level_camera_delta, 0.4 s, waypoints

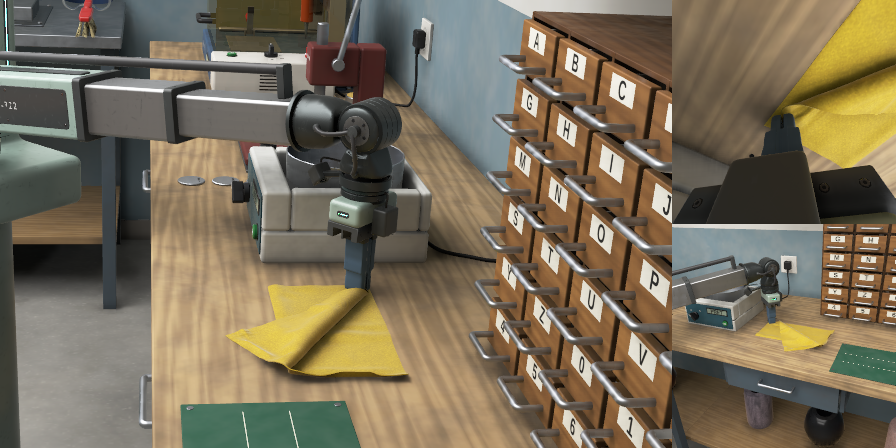R 64 579 1418, -1 100 0, -58 0 -82, 2. Camera 595, 2 33 94, 100 -6 0

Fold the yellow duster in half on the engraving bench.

R500500500500500500516
